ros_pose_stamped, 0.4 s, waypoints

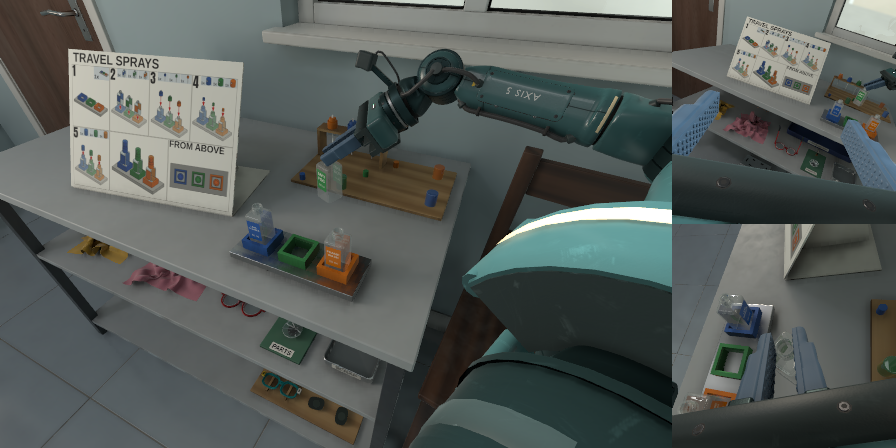R 481 -384 161, 58 53 -62, 68 -74 1, 17. L 342 312 284, 71 -70 -7, -70 -71 3, 110. Base. Head -41 40. Camera 93 -56 431, 58 -50 -64, -66 -75 0
right_pose: {position: {x: 0.4812, y: -0.3836, z: 0.1608}, orientation: {x: -0.839, y: -0.328, z: -0.406, w: 0.155}}
right_gripper: {position: 0.0165}
left_pose: {position: {x: 0.3423, y: 0.3123, z: 0.2836}, orientation: {x: 0.680, y: -0.268, z: 0.626, w: 0.270}}
left_gripper: {position: 0.1100}
base: {forward: 0.0000, left: 0.0000, turn_left: 0.000}
head: {pan: -0.721, tilt: 0.699}

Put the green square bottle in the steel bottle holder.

right_pose: {position: {x: 0.4176, y: -0.3366, z: 0.1571}, orientation: {x: -0.743, y: -0.506, z: -0.364, w: 0.245}}
right_gripper: {position: 0.0002}
left_pose: {position: {x: 0.3424, y: 0.3123, z: 0.2835}, orientation: {x: 0.681, y: -0.268, z: 0.626, w: 0.270}}
base: {forward: 0.0000, left: 0.0001, turn_left: 0.000}
